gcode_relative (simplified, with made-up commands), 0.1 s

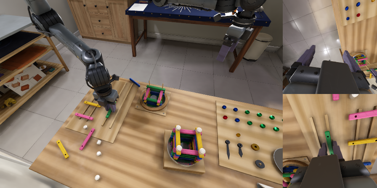R 327 -217 28, 0 0 -100, -87 -49 0, 23. L 594 270 220, 0 0 -100, 0 -100 0, 94. Base. Camera 705 -351 556, -48 44 -76, 70 71 -3

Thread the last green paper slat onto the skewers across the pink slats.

T1 G91 G1 X0.3 Y0.0 Z-0.3 A0.0 B0.0 C0.0 S10.1
